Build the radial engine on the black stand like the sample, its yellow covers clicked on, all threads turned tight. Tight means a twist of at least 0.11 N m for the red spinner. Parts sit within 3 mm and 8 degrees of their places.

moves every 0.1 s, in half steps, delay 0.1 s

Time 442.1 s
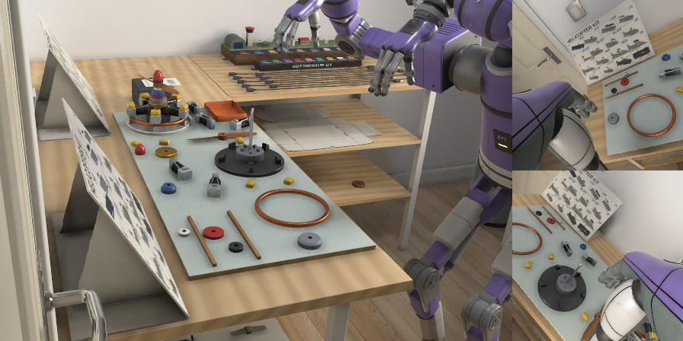C525 R533595649500600500422500438096t515488623i521606624m504606625r487607622e579600709 L575590557500600500579500562096t515512623i521394624m504394625r487393622e647559520

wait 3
R499502497
R499504497498500499500
R500504496
R498506495496502498500
R499506493497502496500e496508495 Le500500500
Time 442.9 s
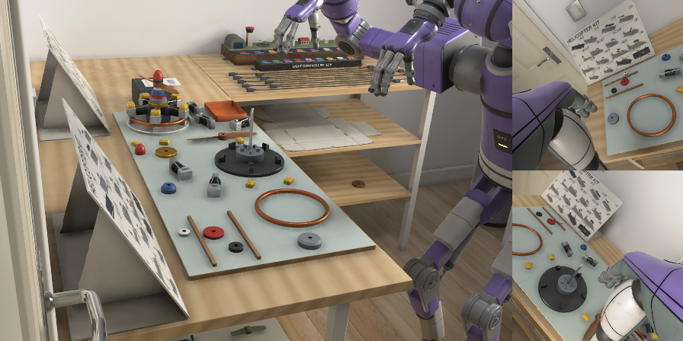C525 R533596648500600500421500438096t515488623i521606624m504606625r487607622e579600709 L575590557500600500579500562096t515512623i521394624m504394625r487393622e647559520

R499508490497502496500e494508494
R498506487496500498500e493508492
R499510486495500497500e496510495
R500508484495500497500e491510491
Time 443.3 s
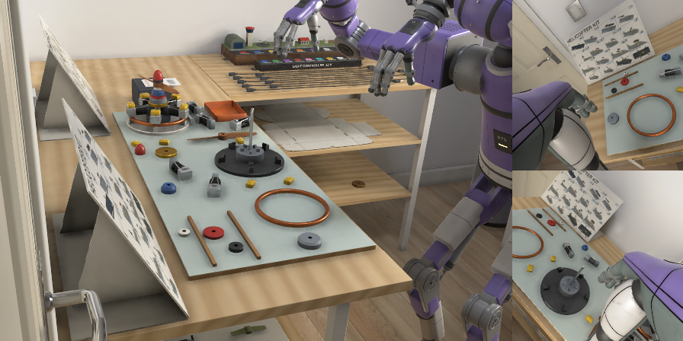C525 R533597646502600498421500439096t515488623i521606624m504606625r487607622e578601708 L575590557500600500579500562096t515512623i521394624m504394625r487393622e647559520

R499510481496500495500e490510490
R498508478496500495500e490508490
R500510475496500495500e490508490
R501508473495500497500e487506486
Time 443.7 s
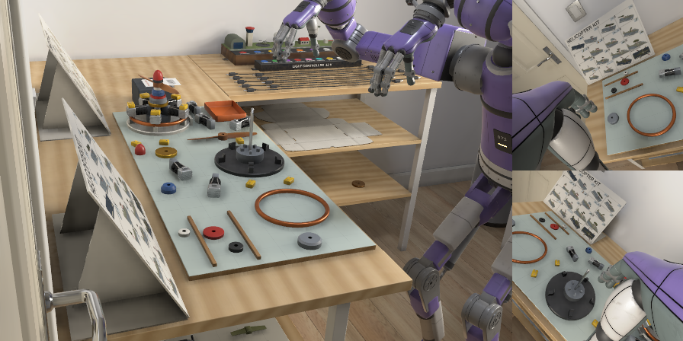C525 R532599642505600494421501439096t515488623i521606624m504606625r487607622e576603706 L575590557500600500579500562096t515512623i521394624m504394625r487393622e647559520

R501506469495498497500e485508485
R502504467496498498500e485502485
R503504465497498496500e483502481
R504502463497498496500e483498481
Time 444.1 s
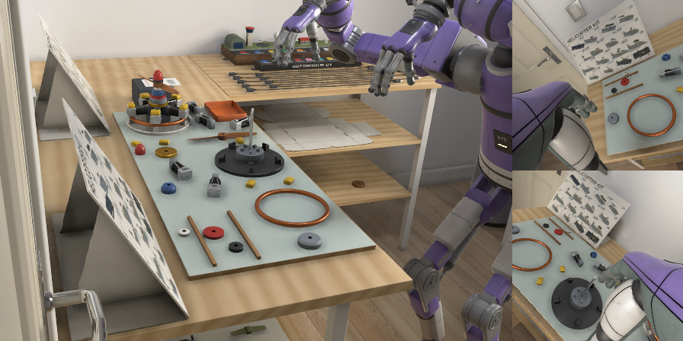C525 R533601636507599491421500438096t515488623i521606624m504606625r487607622e573604703 L575590557500600500579500562096t515512623i521394624m504394625r487393622e647559520

R505500462498496499500e482494479
R505498462e485490482
R505496462500498500500e485488485
R506496464500498500500e485488482
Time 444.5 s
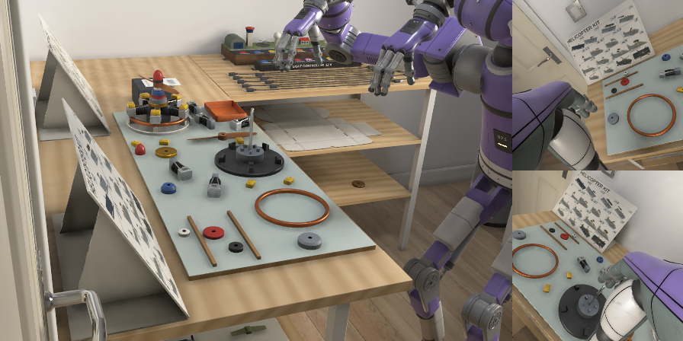C525 R534601628509599491423501437096t515488623i521606624m504606625r487607622e569603699 L575590557500600500579500562096t515512623i521394624m504394625r487393622e647559520

R508494465502496501500e487486486
R508492468e489480487
R507492470503498504500e488478484
R506492472503500504500e489478487
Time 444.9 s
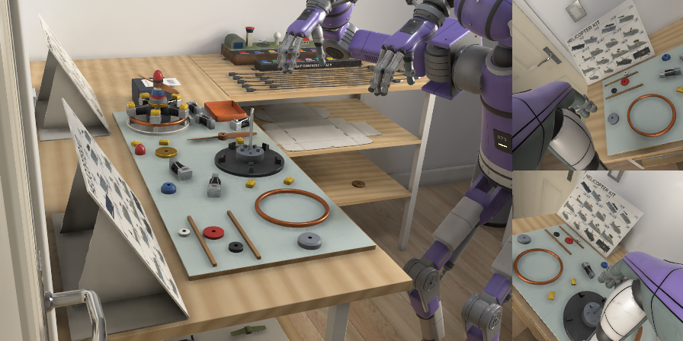C525 R535599620509599492424501435096t515488623i521606624m504606625r487607622e566599695 L575590557500600500579500562096t515512623i521394624m504394625r487393622e647559520

R506492476503500504500e492476489
R506492481503500504500e496476491 Le499498502
R505492482504502505500e496474491 Le499500502
R504492484504502505500e497476489
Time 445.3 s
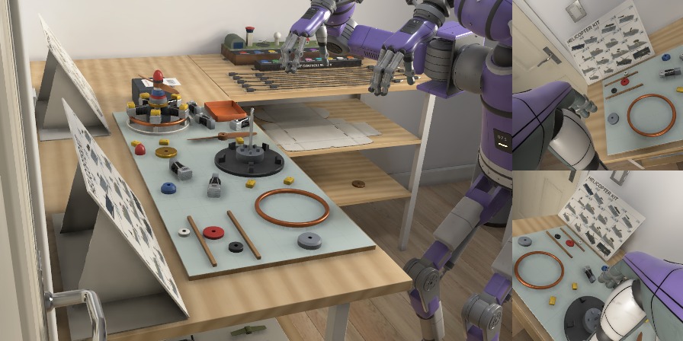C525 R536598615506600494424501435096t515488623i521606624m504606625r487607622e565595692 L575590557500600500579500562096t515512623i521394624m504394625r487393622e647559520

R504492489504502505500e499476493
R503492490503502504500e500480496
R501492494503502504500e502478496
R500494496504502502500e501484498
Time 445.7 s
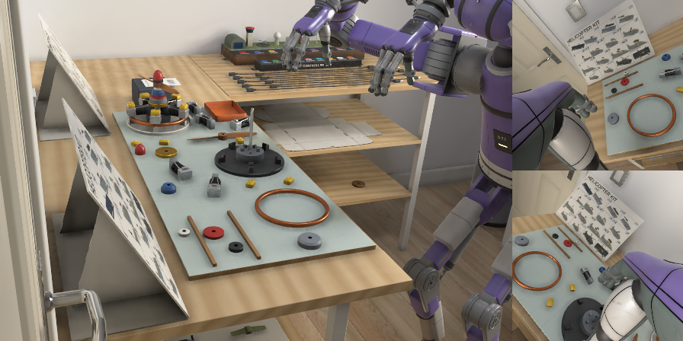C525 R537596612503600497423500436096t515488623i521606624m504606625r487607622e564590691 L575590557500600500579500562096t515512623i521394624m504394625r487393622e647559520

R502496496504502502500e501486498
R502496496503502504500e502490501
R501496498501502503500e502492501
Re502494501
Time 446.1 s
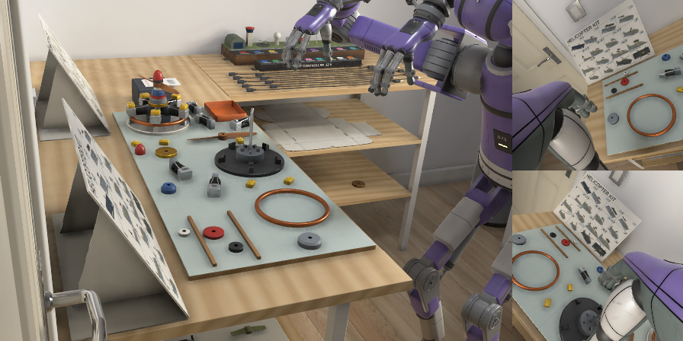C525 R537595612501600500422500438096t515488623i521606624m504606625r487607622e564587690 L575590557500600500579500562096t515512623i521394624m504394625r487393622e647559520

hold
R500500500
hold
hold
hold
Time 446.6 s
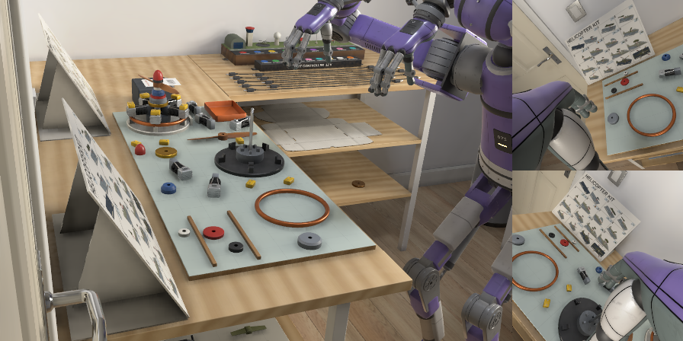C525 R537595612500600500422500438096t515488623i521606624m504606625r487607622e565586691 L575590557500600500579500562096t515512623i521394624m504394625r487393622e647559520

Ri498500500m500487500r500495501
Ri496500500m500461491r500472499
Ri495500500m501443468r501440477
Rm502453454r502441452
Ri498500500m502477460r505466451
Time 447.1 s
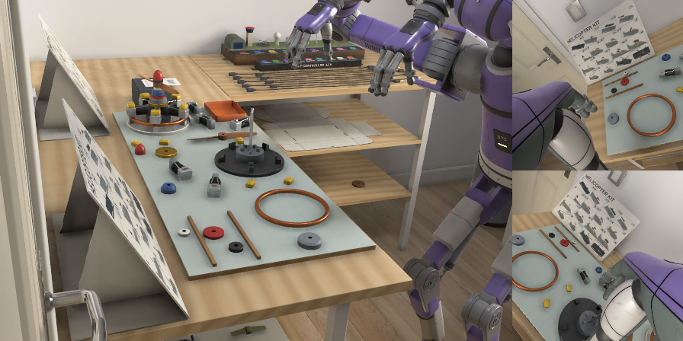C525 R537595612500600500422500438083t515488623i517606624m504567615r485574619e565586691 L575590557500600500579500562096t515512623i521394624m504394625r487393622e647559520

Rr502492467
Rm501499492
Rr500500495
R501504494502500501500t500504501i500496501r500500498
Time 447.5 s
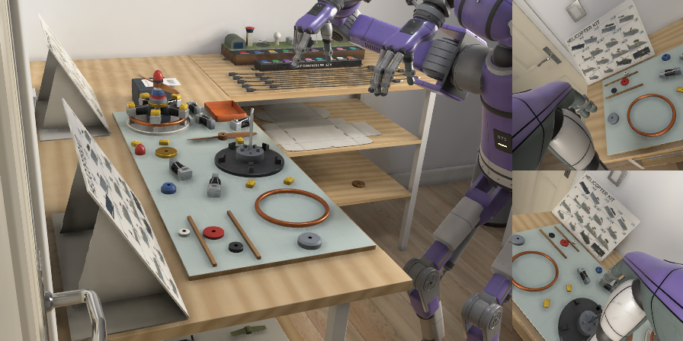C525 R537595612500600500422500438072t515488623i516605624m506544575r490540568e565586691 L575590557500600500579500562096t515512623i521394624m504394625r487393622e647559520

R502516480t500510501i500490501
R502540462500496500500t500511501i500489501
R501572444500492500500t500512500i499487497
R503598431500490500500t500511495i499487489
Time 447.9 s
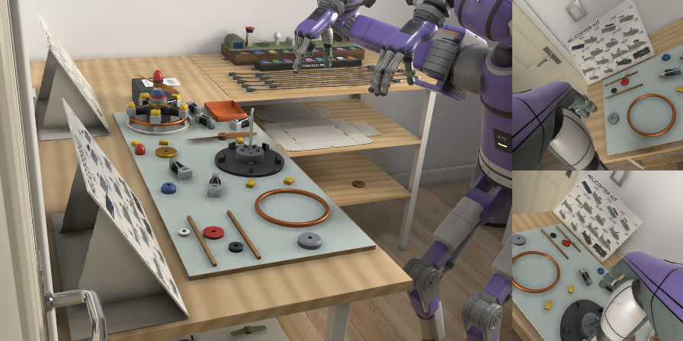C525 R537598608500600500422500437058t515497624i516596625m507543574r490540566e563586689 L575590557500600500579500562096t515512623i521394624m504394625r487393622e647559520

R504612425500488500500t500512488i501486483e481524472
R504616425500486500500t500512483i501489486e481522469
R505618428499484502500t501509487i502490493
R505618428497484501500t501511492i501490498
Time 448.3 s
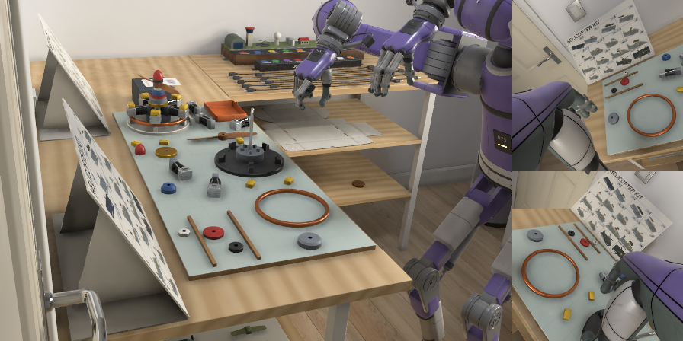C525 R538621592500600501428501431034t516512614i516578609m507543574r490540566e559591682 L575590557500600500579500562096t515512623i521394624m504394625r487393622e647559520

R505622428498484499500t501510497i501495499
R503616428500486500500t500505499i500496500e480538446
R502608433499488502500t500501500i500498500e483536443
R503592445499492502500e488536450
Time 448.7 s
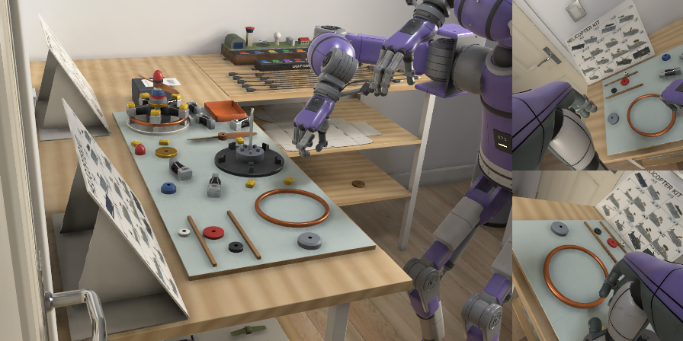C525 R539646577500600501436501423018t517523606i517569607m507543574r490540566e555599671 L575590557500600500579500562096t515512623i521394624m504394625r487393622e647559520

R502566462499494502500t500501500e493528462
R500540479t500501500i500498500
R499516493t500506498i501493497m500500498r500500498
R499504497t501503500i500501500m499500500r500500499
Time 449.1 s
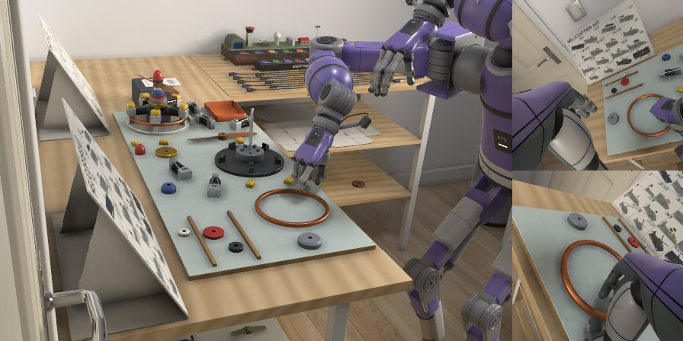C525 R539661569500600501440501420017t517524606i517567608m507543574r490540566e553605663 L575590557500600500579500562096t515512623i521394624m504394625r487393622e647559520

Ri500502500
Ri499504502m500500501r500500501
hold
hold
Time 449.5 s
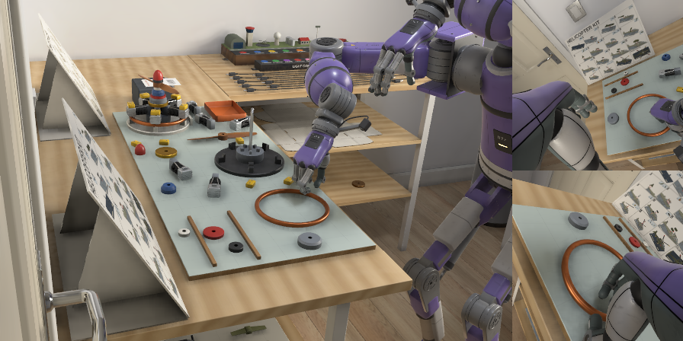C525 R539661568499600501440500420014t517527606i517568608m506543574r490540566e553605663 L575590557500600500579500562096t515512623i521394624m504394625r487393622e647559520

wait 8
R499504502498500499500
R497508501
R497512501
R500512500
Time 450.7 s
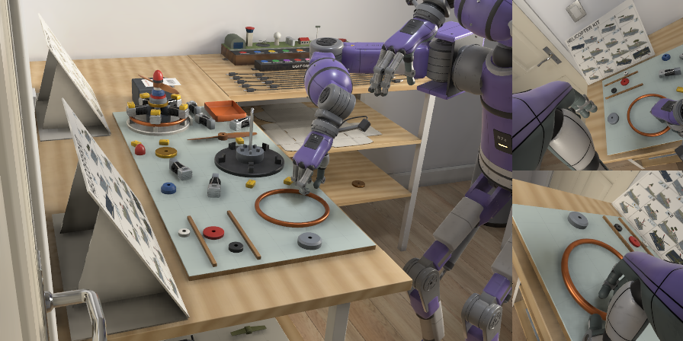C525 R539662568500600500440500420014t518527606i517568608m506543574r490540566e553605663 L575590557500600500579500562096t515512623i521394624m504394625r487393622e647559520

R503512499
R501512498
R500512500
R500512500
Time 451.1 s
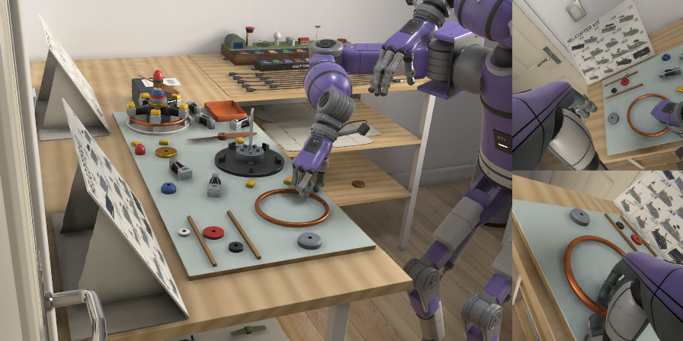C525 R539664568500600500440500420014t518527606i517568608m506543574r490540566e553607663 L575590557500600500579500562096t515512623i521394624m504394625r487393622e647559520

R500512500
R500512500
R502498501
Rt500499500
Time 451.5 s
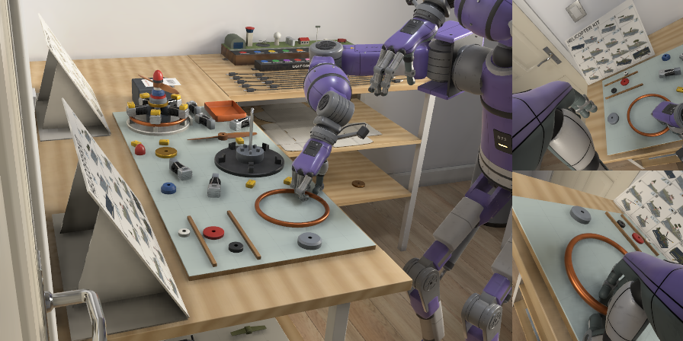C525 R539666568499600499440499420014t517527606i517567607m506543574r490540566e553607663 L575590557500600500579500562096t515512623i521394624m504394625r487393622e647559520

R500500500
hold
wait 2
Rt500505500i501495500
R499502502
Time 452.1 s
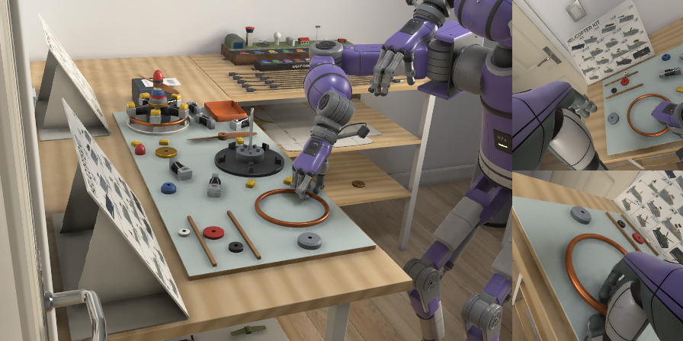C525 R539666568500600500440500420015t517526606i517568608m506543574r490540566e553607663 L575590557500600500579500562096t515512623i521394624m504394625r487393622e647559520

Ri501495500
Rt500502500i500495500
Ri500495500
Rt500502500i500495500
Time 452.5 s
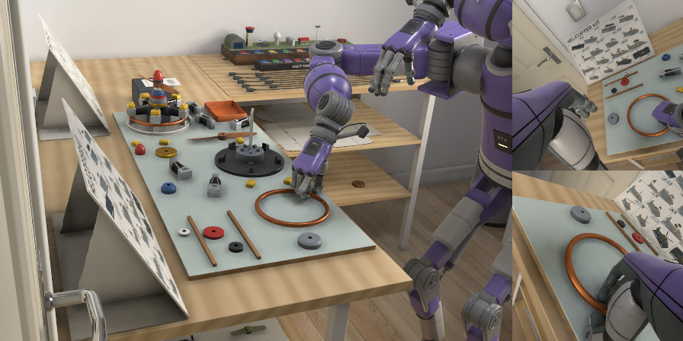C525 R539666568500600500440500420007t518531606i518563608m506543574r490540566e553607663 L575590557500600500579500562096t515512623i521394624m504394625r487393622e647559520

Rt500503500i501495500
Rt500504500i501495500
Ri501495500
Rt500503500i500499500
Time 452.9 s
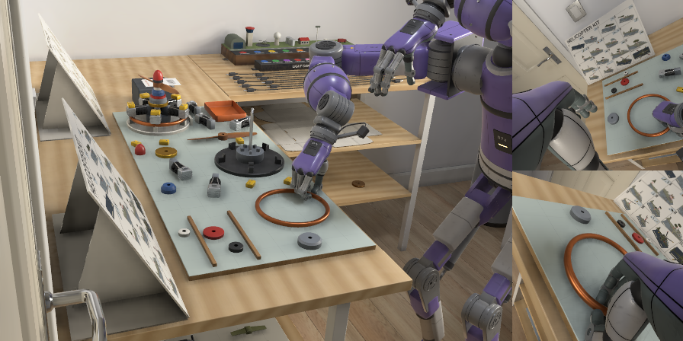C525 R539666568500600500440500420002t517534606i519557608m506543574r490540566e553607663 L575590557500600500579500562096t515512623i521394624m504394625r487393622e647559520

R502498501497500501500t501505497i501494496m500500499r500500499
R502494501494500503500t501512493i502488492m500500497r500500497
R500484500489500508500t502517489i504482488
R500474500484500512500t502516490i503484489m500500497r500500497
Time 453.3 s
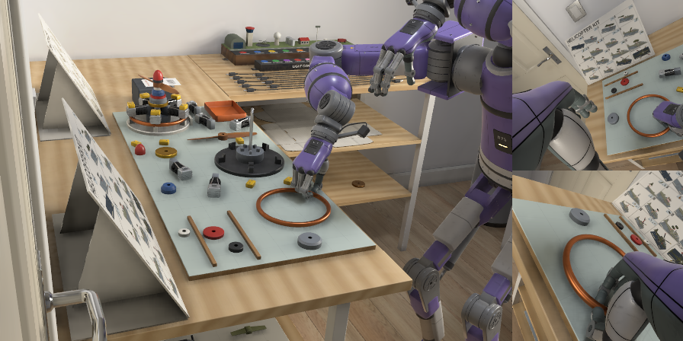C525 R539665569498600497440496420000t518536605i521555607m506543572r490540564e553608664 L575590557500600500579500562096t515512623i521394624m504394625r487393622e647559520

R500470500482500513500t503516491i502482489m500500497r500500497
R500470500481500515500m500500497
R502470501481500515500m500500497r500500497
R502470501481500515500i504483488m500500497r500501497
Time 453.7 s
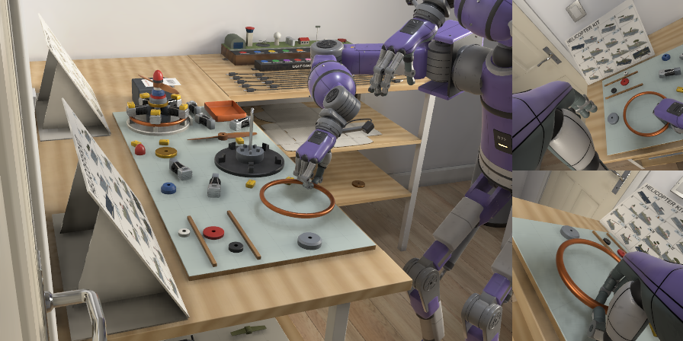C525 R539659568488598484441480422000t517537605i519555608m507544568r490540561e555608670 L575590557500600500579500562096t515512623i521394624m504394625r487393622e647559520

R500472500482500513500
R500476500484500512500i504483487m500500497r500501497
R500482500489500508500
R500490500493500505500
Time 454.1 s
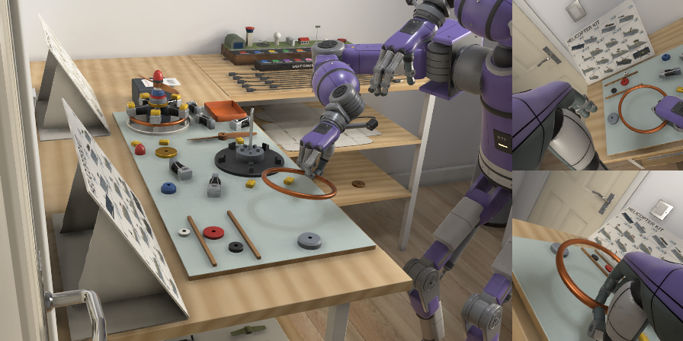C525 R539653568479594472444465425000t517537605i519555608m507544565r490542557e556609674 L575590557500600500579500562096t515512623i521394624m504394625r487393622e647559520

R500496500m500501498r500501499
hold
hold
R500492500
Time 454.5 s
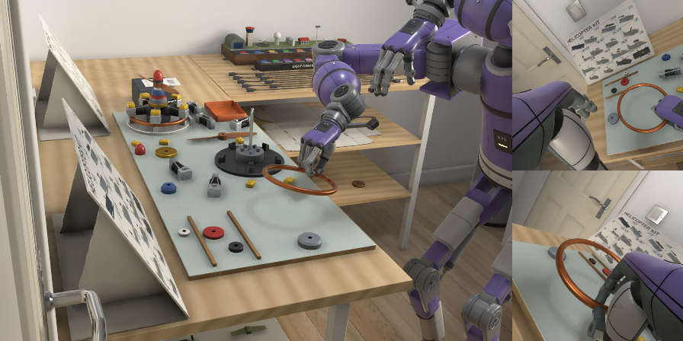C525 R539652568477593470444463426000t517537605i519555608m507545563r490543556e557610676 L575590557500600500579500562096t515512623i521394624m504394625r487393622e647559520

R499482502500502500500
R497466510501504498500
R494452515501506498500e500470512
R492442523502508496500
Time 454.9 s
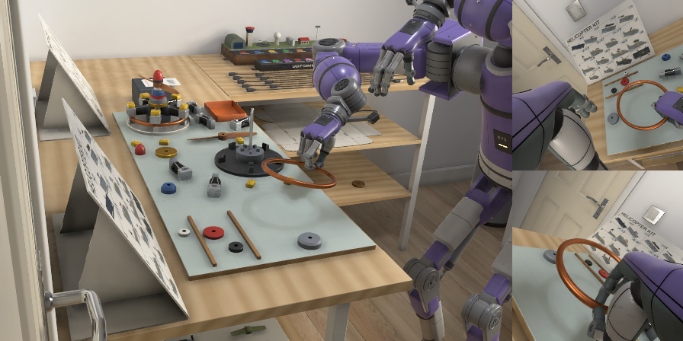C525 R538647569478593471442463427000t517537605i519555608m507545563r490543556e557608676 L575590557500600500579500562096t515512623i521394624m504394625r487393622e647559520

R489438533504510497500
R486438542505512496500
R481440551503512495500
R477444558503514495500
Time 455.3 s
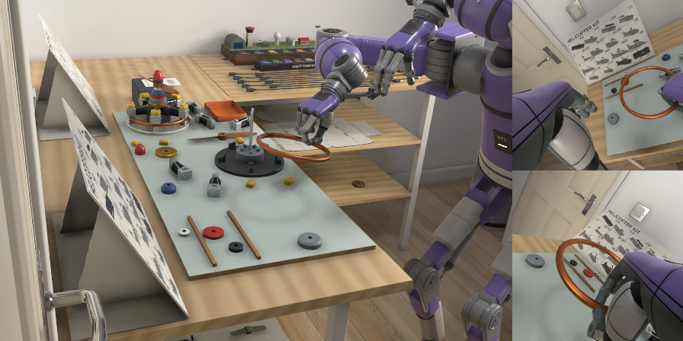C525 R536634577478594475436466431000t517537605i519555608m507545563r490543556e558602681 L575590557500600500579500562096t515512623i521394624m504394625r487393622e647559520

R476448564506516494500
R474454568506518494500
R473462570504518493500
R476474569504518493500
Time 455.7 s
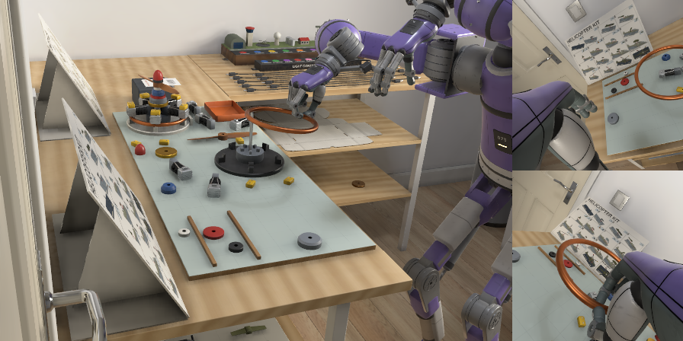C525 R531624591479596480427471438000t517537605i519555608m507545563r490543556e563597689 L575590557500600500579500562096t515512623i521394624m504394625r487393622e647559520

R476480569504516493500
R474494568503516495500
R474506564503516495500
R478520557503514495500
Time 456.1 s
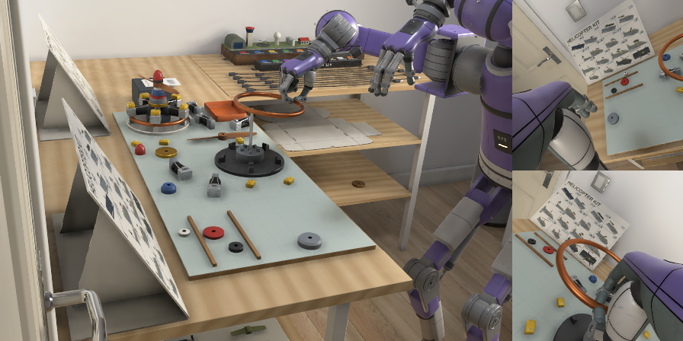C525 R526621606482597484419476447000t517537605i519555608m507545563r490543556e568597698 L575590557500600500579500562096t515512623i521394624m504394625r487393622e647559520

R482528549503512495500
R484538546503512495500
R484548542503514495500
R486560534503514495500
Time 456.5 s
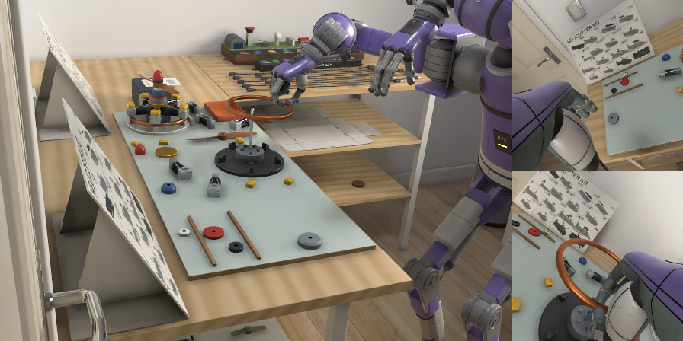C525 R522627616485598488413481455000t517537605i519555608m507545563r490543556e574598704 L575590557500600500579500562096t515512623i521394624m504394625r487393622e647559520

R491568525502512496500
R494576519500512496500
R495578513500510496500
R495572509502508496500
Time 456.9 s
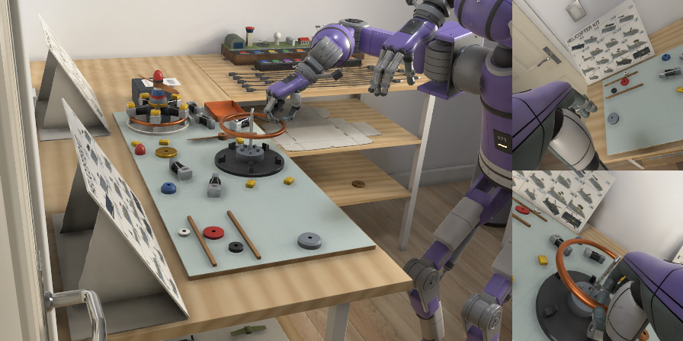C525 R520642622487599490409484463000t517537605i519555608m507545563r490543556e576599706 L575590557500600500579500562096t515512623i521394624m504394625r487393622e647559520

R497564505501508498500
R499544502
R502528501
R500512500
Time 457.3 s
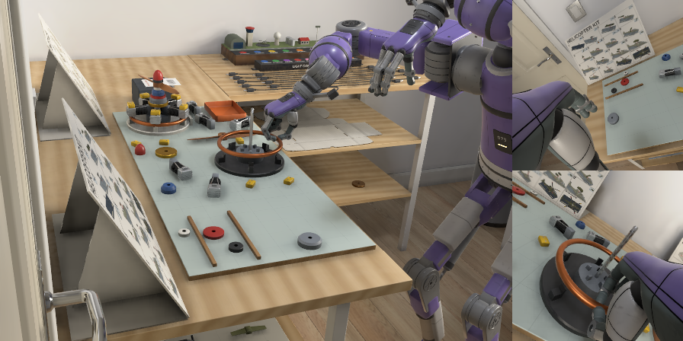C525 R520654623488599491407485467000t517537605i519555608m507545563r490543556e576600706 L575590557500600500579500562096t515512623i521394624m504394625r487393622e647559520

R500504500
hold
Rt504516492i504482486
R500500500
R500504500501500498500
